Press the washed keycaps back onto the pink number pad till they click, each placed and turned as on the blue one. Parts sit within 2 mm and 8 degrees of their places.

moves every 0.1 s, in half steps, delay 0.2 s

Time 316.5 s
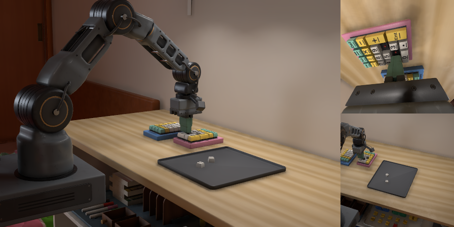C512 R512595617500600500419500442000e460501567

R500516500
R500504500
R500502500
hold
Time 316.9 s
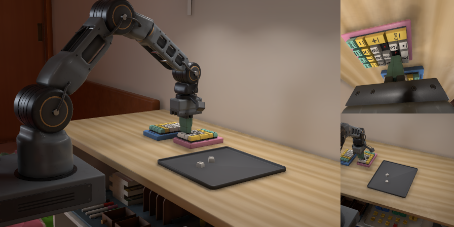C512 R512595617500600500419500442000e460501567

hold
R500478500500500500524
R501458497500502500500
R507462477500508500500
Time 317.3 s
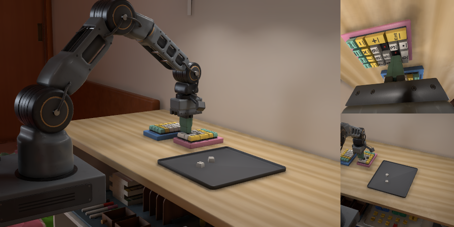C512 R512595617500600499419499442000e460501567

R516484453500514500500
R528494422500522500500
R534498401500530500500
R536500390500534500500
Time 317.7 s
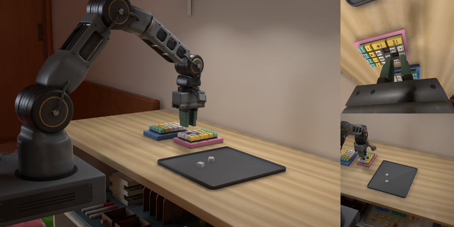C512 R514588610500600499414500448023e458498563

R537502391500534500500
R536502390500534500500
R536506392500532500500
R533520403498530501500
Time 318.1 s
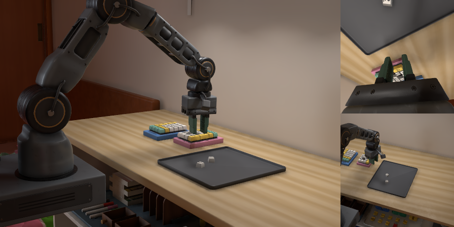C512 R522588587500600500404500471024e459494552

R529532417498526501500
R521534438499518498500
R513530460499512498500
R506518483
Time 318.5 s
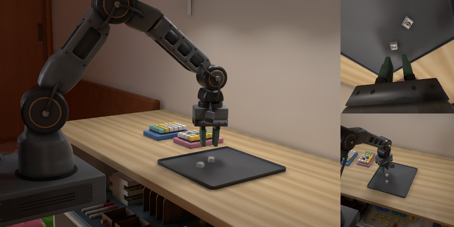C512 R529593567499600500400499492024e463494545

hold
R500500500
hold
R500502500
R500512500500502500500
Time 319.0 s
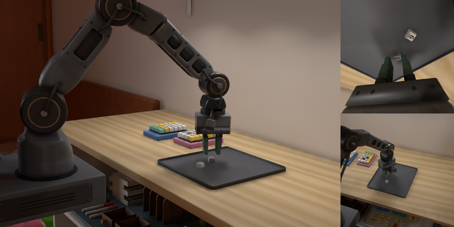C512 R530596563500600500400500496024e465495543

R498524501
R498526501
R500520500
R500512500
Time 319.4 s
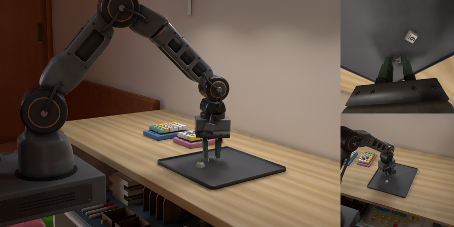C512 R529600563500600500400500497024e466496544

R500504500
hold
hold
R500500500500500500497
hold
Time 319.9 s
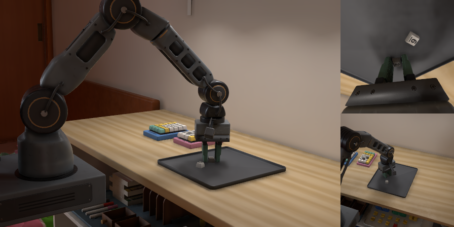C512 R529602563500600500400500497024e468497544

hold
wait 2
R500500500500500500497
hold
R500500500500500500497
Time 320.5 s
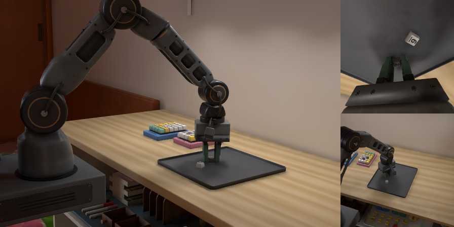C512 R529602563500600500400500497018e468497544

hold
hold
R500486500500500500497
R500464500
R499454505500488500500
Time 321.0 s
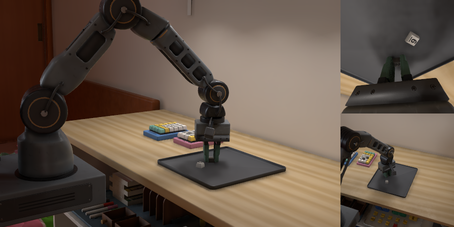C512 R529602563500600500400500497017e468497544

R497456514500468500500
R490464527498442501500
R487466540500416500500
R487476548500402500500
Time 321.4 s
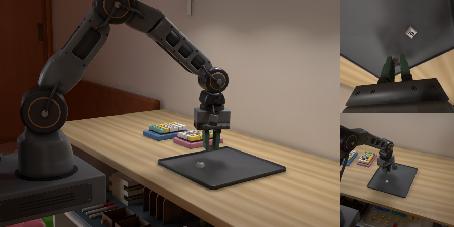C512 R529592565500600500402500480016e464494543

R487488548500398500500
R487498548500398500500
R485500549500396500500
R485500549500396500500
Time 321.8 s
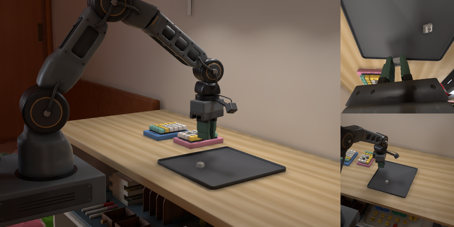C512 R526588575500600500441500420016e460493546

R487500548500398500500
R487500548500398500500
R485500549500398500500
R484502547500398500500
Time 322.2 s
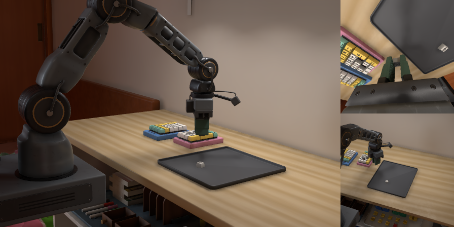C512 R523588586500600500515500401016e460493551

R487502548500396500500
R487500548500396500500
R485500549500398500500
R485500549500396500500
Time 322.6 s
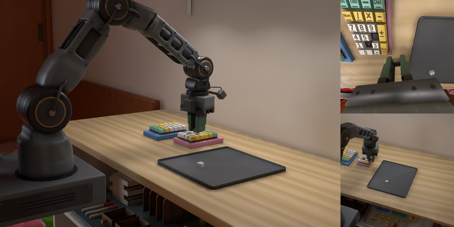C512 R520588597500600500580500440016e460495555

R485500549500396500500
R486500543500404500500
R489506539500414500500
R491514531500430500500
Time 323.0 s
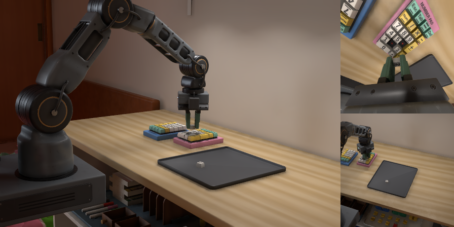C512 R517588607500600500599500513016e459497560

R493522523500452500500
R497520514500472500500
R499510505
R500502500500498500500
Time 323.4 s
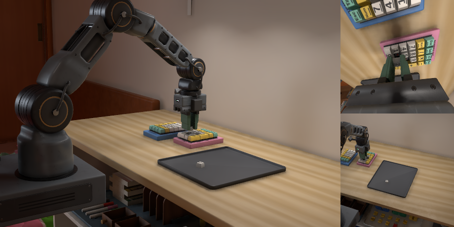C512 R515592613499600499583501556016e460499564

hold
hold
R500506500
R500512500
R500512500
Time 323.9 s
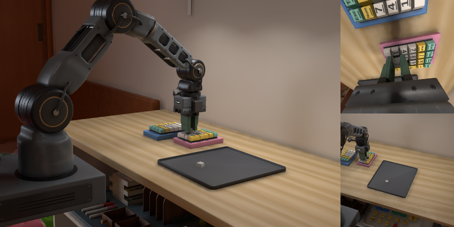C512 R515593614500600499582501558016e460500565

R500508500
R499504498500498500500
hold
R500500500
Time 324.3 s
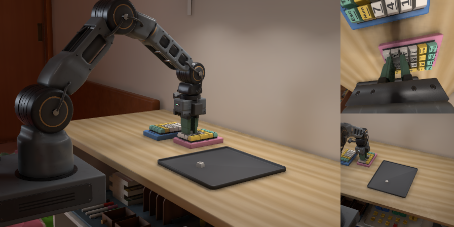C512 R515595614499600499582501558016e461501565

hold
R500500500500500500507
R500500500
hold
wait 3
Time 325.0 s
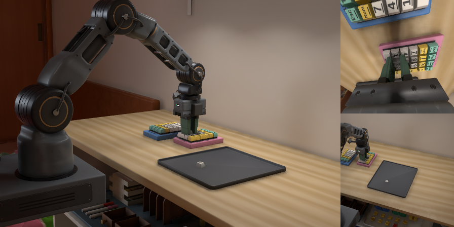C512 R515595614500600499581501558018e461501565

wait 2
R500496500500500500476
R500492500
hold
R500502500
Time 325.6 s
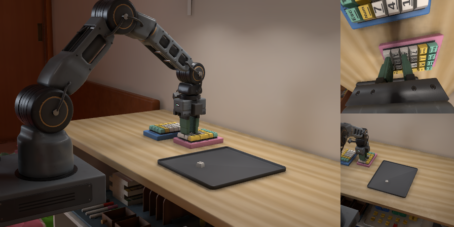C512 R515594614500600499581501558023e461501565

R502512499
R502520499
R500524500500502500500
R504530502
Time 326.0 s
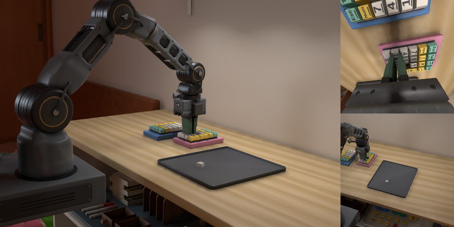C512 R515595613500600499581501558003e461501565

hold
hold
R505516504
R505504504
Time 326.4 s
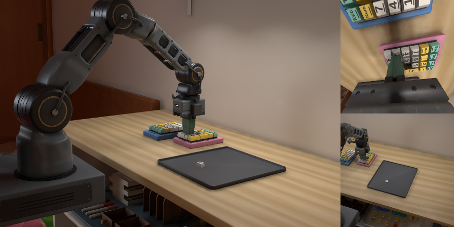C512 R514595613500600499582501558000e461501565

R504502502
hold
R503502501
hold
